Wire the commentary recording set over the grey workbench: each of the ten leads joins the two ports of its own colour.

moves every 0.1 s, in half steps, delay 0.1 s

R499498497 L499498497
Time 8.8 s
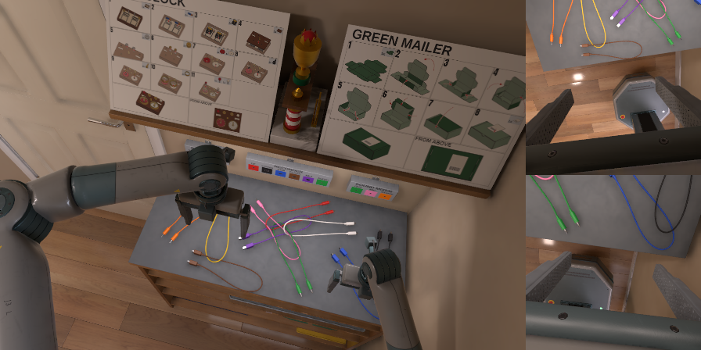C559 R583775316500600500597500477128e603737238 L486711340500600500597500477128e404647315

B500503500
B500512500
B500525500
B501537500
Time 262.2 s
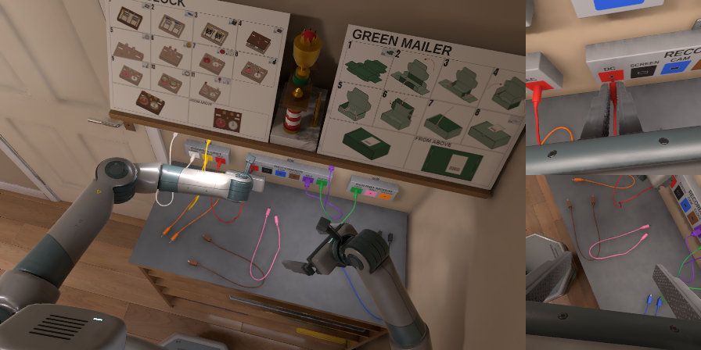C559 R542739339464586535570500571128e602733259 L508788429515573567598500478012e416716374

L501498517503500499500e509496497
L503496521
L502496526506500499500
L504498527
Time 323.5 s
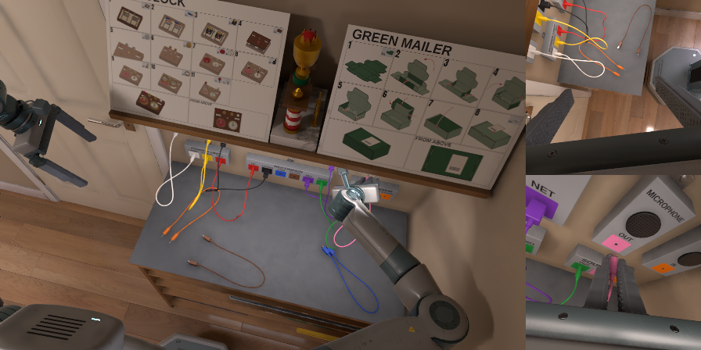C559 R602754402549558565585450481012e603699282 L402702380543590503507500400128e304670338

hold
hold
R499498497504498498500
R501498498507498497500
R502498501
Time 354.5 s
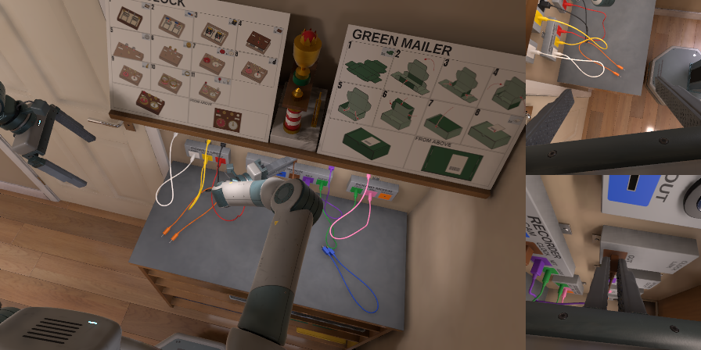C559 R544755423585500553500400500012e535696349 L401702380543590503507500400128e304670338

R499498494502498501500
hold
hold
R499498494500498500500
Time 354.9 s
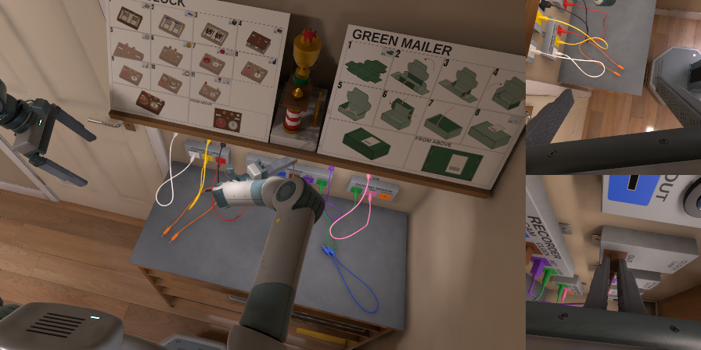C559 R544755423584500554500400500012e535696349 L401702381543590503507500400128e304670338

hold
hold
R499498494500500500518
hold
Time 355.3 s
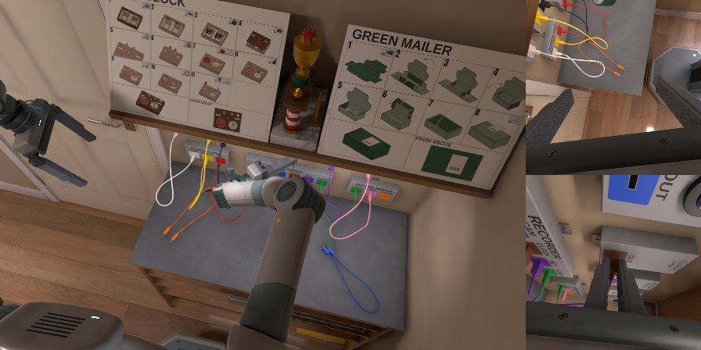C559 R544755423584500554500400500012e535696349 L401702380543590503507500400128e304670338

hold
hold
R499500494
R482500483
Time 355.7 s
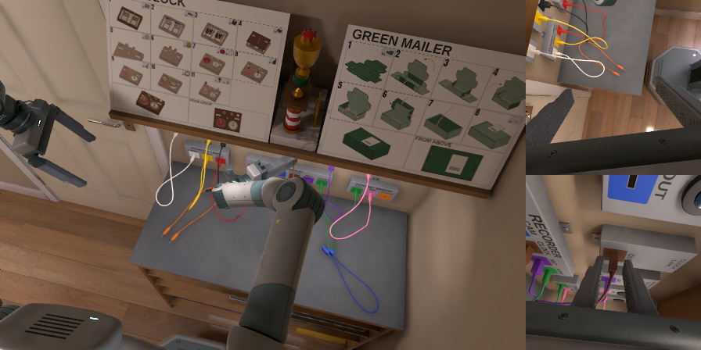C559 R543755423584500554500400500030e535696349 L401702380543590503507500400128e304670338

R463500468
R451500455500500507500e484500506
R449500447499500512500e491494503 Le502498501
R459502443499500523500e509488497
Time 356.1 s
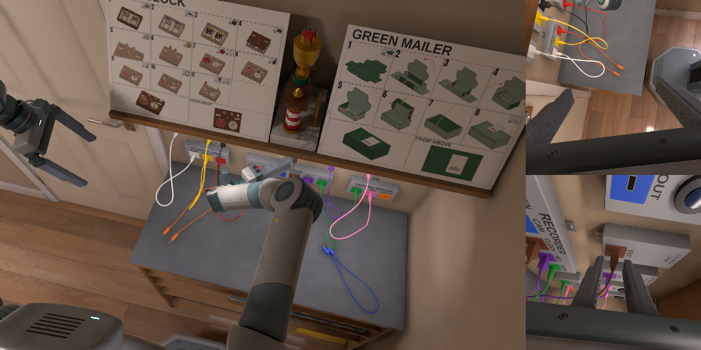C559 R537755418584502554502400500030e534695349 L401702380543590503507500400128e304670338

R470508441498500532500e528484490
R481508439498500539500
R485510437497500544500
R489510435497500544500
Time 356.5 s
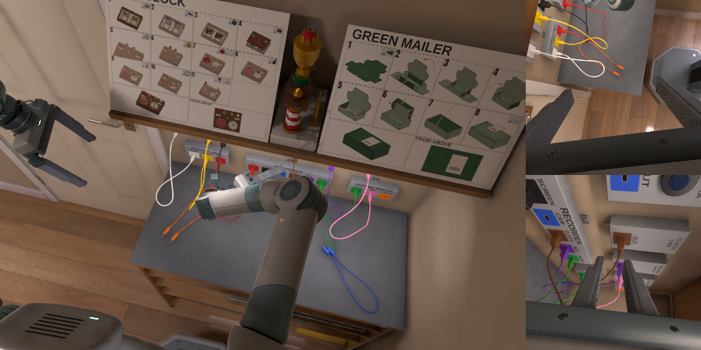C559 R531757408582518555521402502030e541692347 L401702380543590503507500400128e304670338

R490510436496498545500e566486470
R495512436496498545500e563476467
R497510436496498545500e566464462
R499512434496500545500e568470459
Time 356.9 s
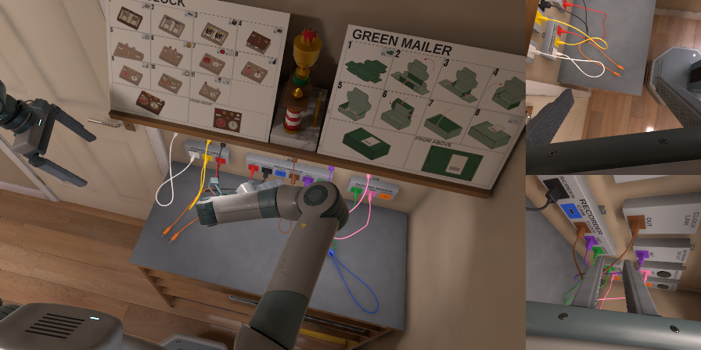C559 R529759397573541555546412504030e553688341 L401702380543590503507500400128e304670338

R501510433496500545500
R506512434496500545500
R509512436496500545500
R512512438496498545500
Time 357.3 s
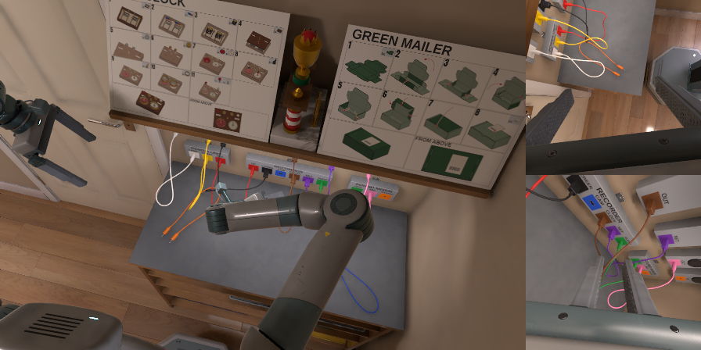C559 R529761386558560554569428507030e568686331 L401702380543590503507500400128e303669338

R514512440495498543500
R517512439494498544500
R520510441496498545500
R527510446496498545500
